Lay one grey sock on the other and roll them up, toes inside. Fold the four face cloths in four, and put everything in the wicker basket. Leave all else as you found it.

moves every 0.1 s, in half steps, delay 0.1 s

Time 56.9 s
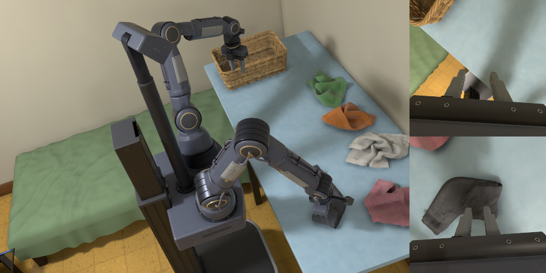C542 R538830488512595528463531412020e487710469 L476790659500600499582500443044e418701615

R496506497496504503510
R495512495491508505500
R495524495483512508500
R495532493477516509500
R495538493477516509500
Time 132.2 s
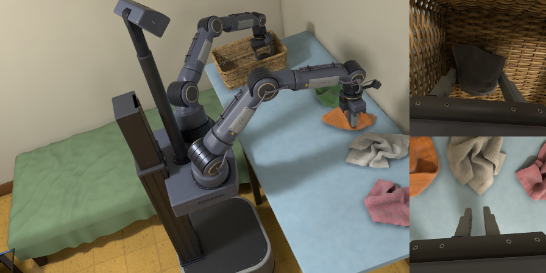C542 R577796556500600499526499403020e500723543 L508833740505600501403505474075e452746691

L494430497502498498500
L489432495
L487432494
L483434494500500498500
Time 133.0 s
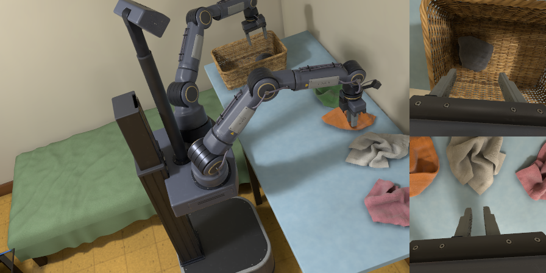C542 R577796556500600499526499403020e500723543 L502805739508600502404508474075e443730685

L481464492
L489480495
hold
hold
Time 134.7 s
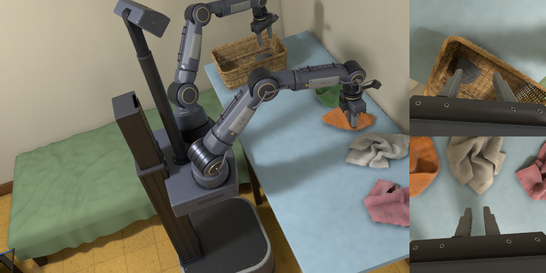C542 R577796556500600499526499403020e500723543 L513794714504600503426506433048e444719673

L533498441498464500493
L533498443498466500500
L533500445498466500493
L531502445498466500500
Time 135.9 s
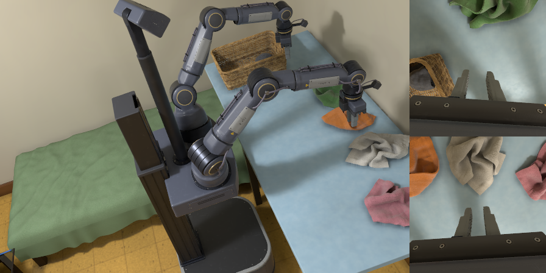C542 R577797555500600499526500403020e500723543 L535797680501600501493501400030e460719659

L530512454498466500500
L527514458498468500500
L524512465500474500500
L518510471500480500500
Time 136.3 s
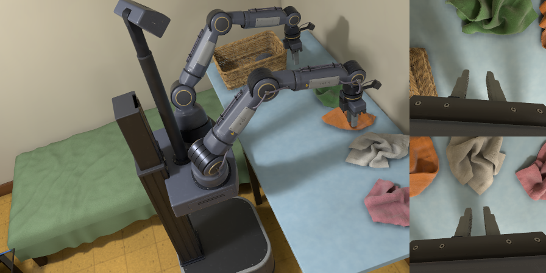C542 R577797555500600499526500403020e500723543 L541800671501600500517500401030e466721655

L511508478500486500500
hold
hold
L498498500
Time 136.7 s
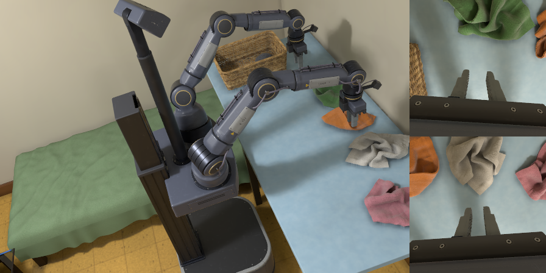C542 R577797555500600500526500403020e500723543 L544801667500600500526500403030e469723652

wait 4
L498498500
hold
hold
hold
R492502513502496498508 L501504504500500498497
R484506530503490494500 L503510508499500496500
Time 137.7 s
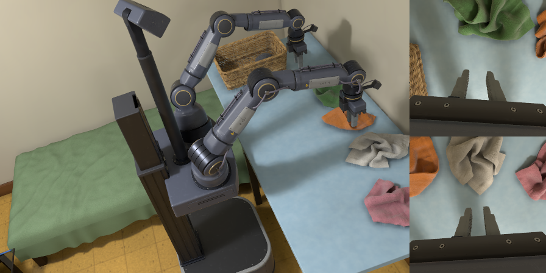C542 R577797556500600500526500403020e500723543 L544801668501600500525500403030e469723652

R477510552505486489500 L508518515501500494500
R473512568506480487500 L513522519501502492500
R471520585510476485500 L515528522503504490500
R474524592512472482500 L515532524503504490500
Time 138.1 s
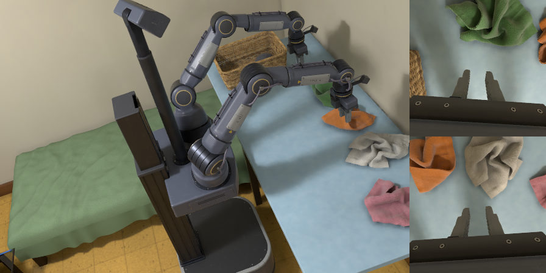C542 R572799568508600504538501407028e495719545 L546806671505600501524499403027e470725654

R476526596512472482500 L515536524502502488500
R480528595510472483500 L517538522502502488500e507520521
R484532593510472483500 L516536518502502488500
R486534595512470482500 L516536518502504488500
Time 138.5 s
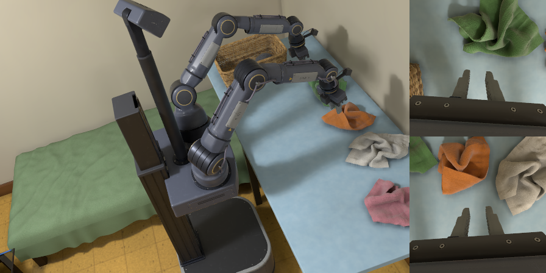C542 R568806588519597514556502417028e491717549 L550814676513599502522499403027e470728657

R492532590512474484500 L516536516503504490500
R498534593510476487500 L514536514503502490500
R507536600511480489500 L516536512504502487500
R516540603511482491500 L515538510504502487500
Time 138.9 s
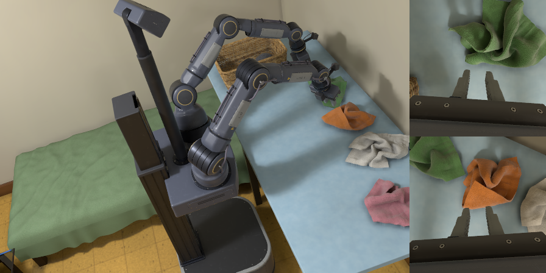C542 R567814609525593526571501430028e493721555 L554822680522598504520499402027e472731660

R523542600511482491500 L513538508502504488500
R529546595511482491500 L513538506503504490500
R529550581511482491500 L513538504501502492500
R527556565511484492500 L512540502
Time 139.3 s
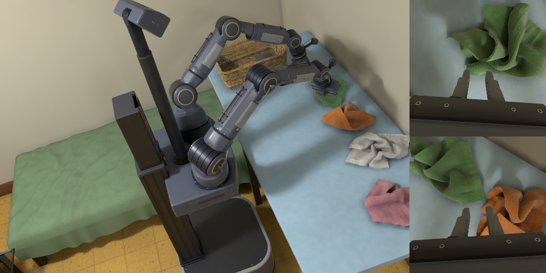C542 R572823631527589536580500440028e499734564 L557831682530595505518500402027e473735662

R520558542507490495500 L508534503
R511560523504494497500 L506530499
R505552509502498498500 L504524497
R502538502 L504516497
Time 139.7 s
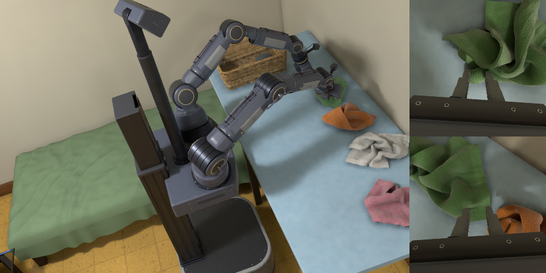C542 R576836639526587542584500446028e506749569 L559839683530595505518499402027e476740664

R500520498
R500506498
L498498498
hold
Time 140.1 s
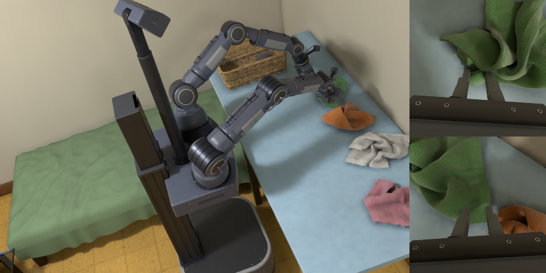C542 R576840639527587542584500446028e507753570 L560840683530595505518499402027e477742664

hold
hold
L499498496
R499496496 L499496496
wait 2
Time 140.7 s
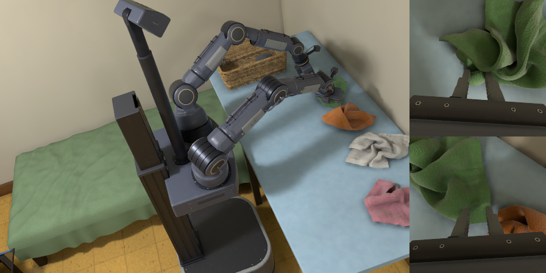C542 R577840639527587542584500446028e507753570 L560840682530595505518499402027e478742664

hold
R498506498 L500508498502500500500
R498514498 L499516496
R498518498 L499520496
R498514498502500500500 L500516498
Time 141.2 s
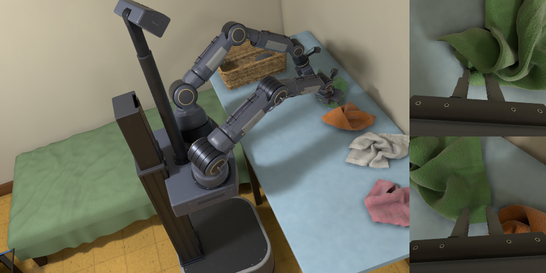C542 R576842639527587542584500446028e507754570 L560842682530595505518500402027e478743663

R498508498 L498510498
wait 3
L498502498
R500500498
R500502500 L498504498
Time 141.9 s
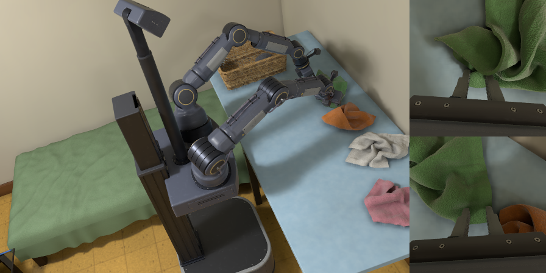C542 R576844639527586542584500446028e508755570 L560844682531595505518500402027e479744663

hold
hold
R500502498 L498504498
hold
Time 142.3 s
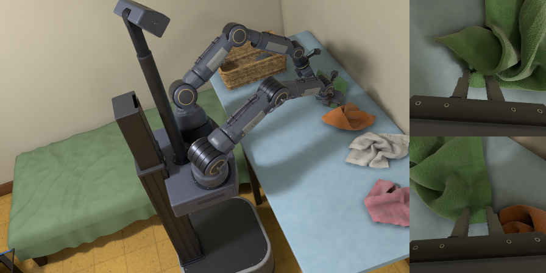C542 R577844640527586542584500446028e508756570 L560844682531595505518500402027e479745663

hold
R498502500500500500493 L498504498502500500493
hold
hold
R498504498500500500504 L498504498500500502504
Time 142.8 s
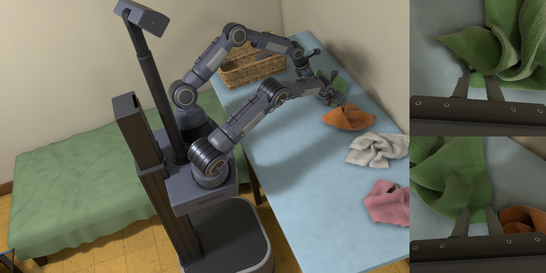C542 R577845640527586542584500446028e508756570 L560844682531595506518500402027e479744663

hold
R498504498500500500493 L498506498500500500493
L498504498500500500500
L498504498
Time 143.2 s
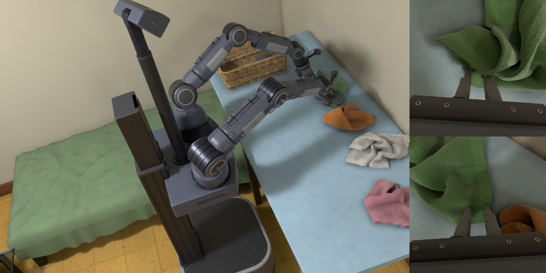C542 R577845640528586543584500446022e508756570 L561844682531595506518500402021e479745663

R500504498498500500504 L498506498500500502504
R500504498498500500494 L498504498500500502494
R498504498
L498504500500500500494
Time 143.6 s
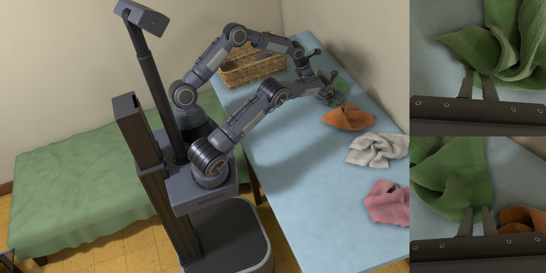C542 R577845640527586542584500446015e508756571 L561844682530595506518500402015e479745663

R498504498500500500504 L498506500500500500504
L496504499500500500504
R500504498500500500497 L496504499500500502504
hold
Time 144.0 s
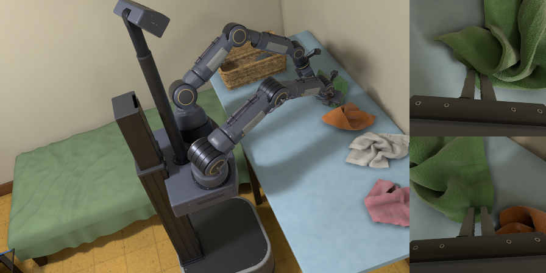C542 R577845640528586542584500446010e508756570 L561844682531595506518500402009e479745663

L498506498500500500504
L498506498500500500504
R497504496500500500497 L496506501500500500504
L496504501
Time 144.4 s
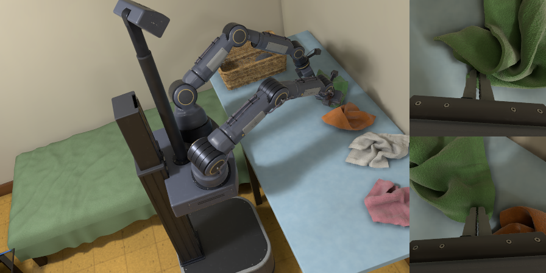C542 R577845640528586543584500446000e508757570 L561844682531595506518500402005e479745663

R498506498
R498506498498500502500
L498506498500500502490
hold
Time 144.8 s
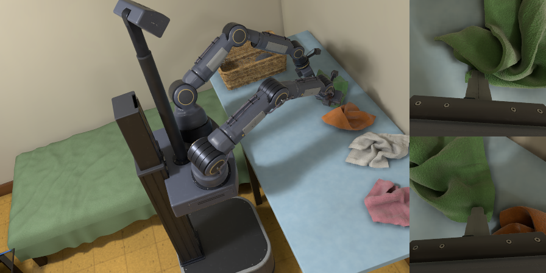C542 R577845640527586542584500446000e508757570 L561844682531595506518500402000e479745663

hold
hold
R497504496
hold
R498506498
L496504499
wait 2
R496504497
R487504496498504502500 L487504496
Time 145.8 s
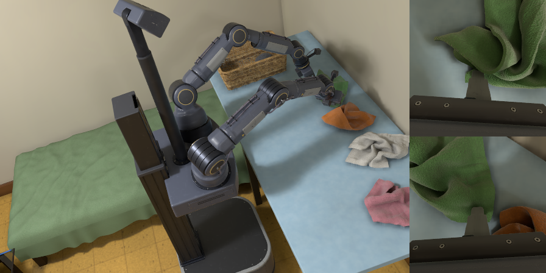C542 R577845640527586542584500446000e508757570 L561844682531595506518500402000e479745663

R477506493496510503500 L477504495
R462506491495516505500 L463506493501498504500
R450510488493520507500 L452508490
R443514483491526509500 L444510485499496506500
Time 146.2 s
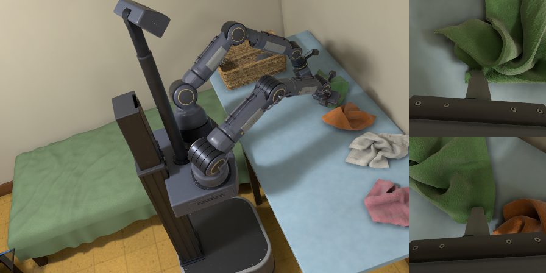C542 R573845639529588539580500440000e505753573 L557844681530595506518501402000e478742663

R437516478489530509500 L439512482
R436520474487530512500 L439514480497496506500
R436524470488530514500 L439516480497496508500
R437526464488532516500 L441518478497496510500
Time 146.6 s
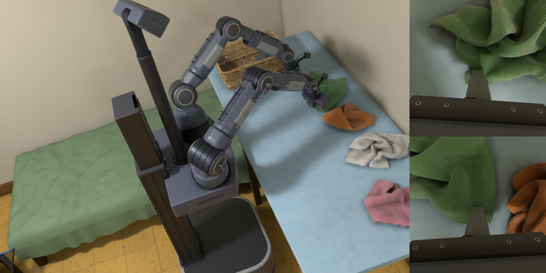C542 R562845636531591528566500425000e495745580 L546845678528596506520500402000e474735662

R436526456488532518500 L440518474497496510500
R437528450488530520500 L442518471497496510500
R440526443489530522500 L443518469498496512500
R444526441488528520500 L447516469498496512500
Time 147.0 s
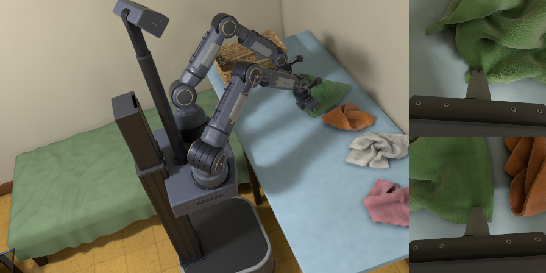C542 R551845629527595517548501412000e486739584 L536845674524597506523500403000e471730660

R452524442488524518500 L454516472497496510500
R461520453490518515500 L465514476497496508500
R471518463493514511500 L473514481
R480516474495508507500 L482512488
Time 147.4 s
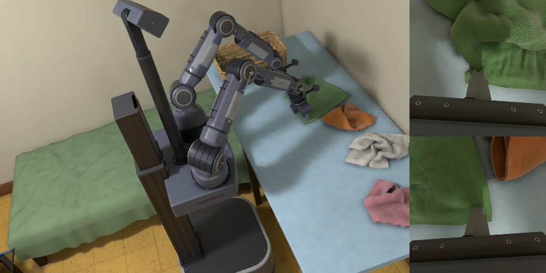C542 R542845620520598508533501406000e483735584 L528845669519598505526500403000e469726657

hold
L491512495499500504500
hold
hold
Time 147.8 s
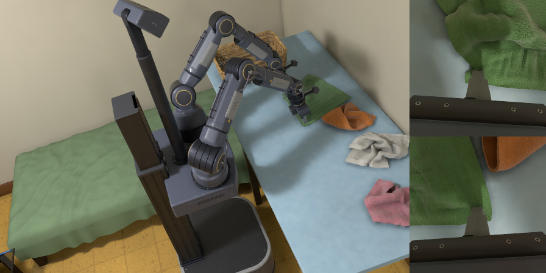C542 R541845618518598506529501404000e482734583 L527845668518598505526500403000e469725657

R495506491497504504500 L491504495499494506500
R495494491495510509500 L492494497497490508500
R497484494495512509500 L496486499497488508500
R497476496497512506500 L498480498499488506500
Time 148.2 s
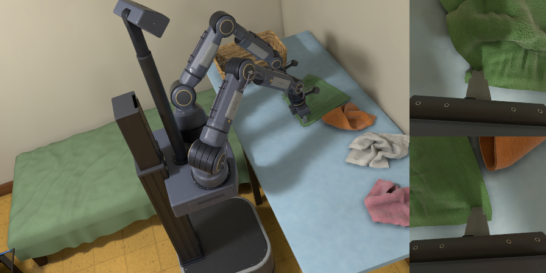C542 R540845617515599504526500404000e482735583 L526844668515599505529500404000e469725656

R498482498 L498484498
R498492498
L498498498
hold
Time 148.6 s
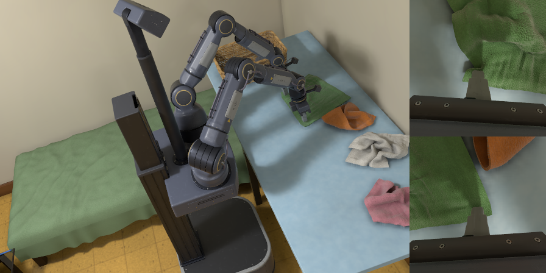C542 R540842617512599502521499402000e481734583 L526842668512599505534500406000e469724655

hold
R497496496500506502540 L498496498500494500540
R497496496500514502540 L498496498498486502540
R499494496501522504540 L498494500496480503540
R497494496503528504540 L498494500497474504540
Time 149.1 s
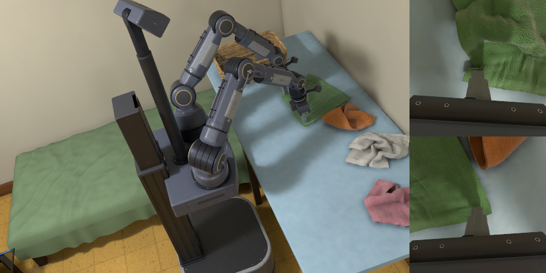C542 R540841617511599501514499401000e481734583 L526841668510599504540500409000e469724654

R497494494503530506540 L498492500497472504540
R497492494501530506540 L498492498497470504537
R499492494501530506529 L498492500497472504500
R497492496501530506500 L498492500497472504500
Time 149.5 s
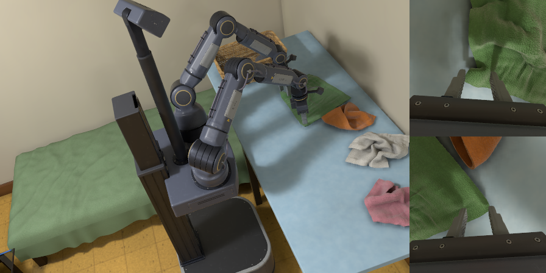C542 R540840616507600500492500400045e481734584 L526840669506600503559499419050e470724653

R497494496501530506500 L496492501497472504500
R497492496501530506500 L498492500497470504500
R497492496503530504500 L498492500497472504500
R497492494503530504500 L498492498499472504500
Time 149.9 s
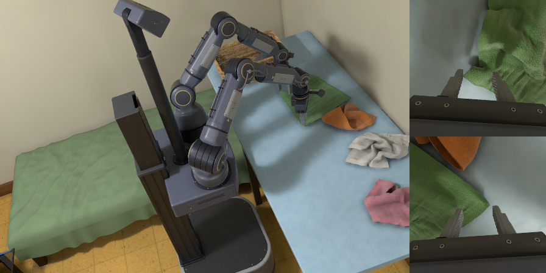C542 R540838616503600499470500405053e481735584 L525838669502600502575499433052e471724651

R497494496501524504500 L498494498498478502500
R497494496501518504500 L498496500498484502500
hold
R500498498 L498498498500496500500
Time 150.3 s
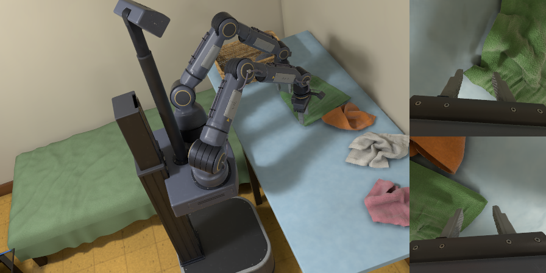C542 R539837616500600500455500411053e481735585 L525838670500600500584500445052e471724650

hold
hold
R503508496502500498500 L492506501498502498500
R507516491504500497500 L487516506497502496500
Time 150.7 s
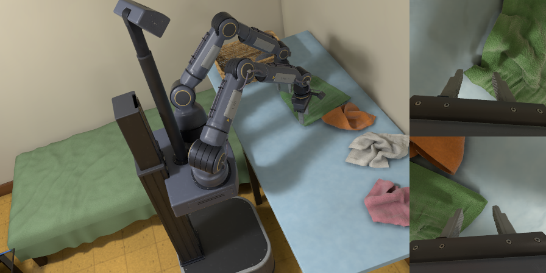C542 R539838616500600500455500411053e481735584 L525838669500600500584500446052e471724650

R505522491504500497500 L489520506497500496500
R503522496504500497500 L494520501497500496500
R502524498 L496524499
R500522500502500500500 L500522498
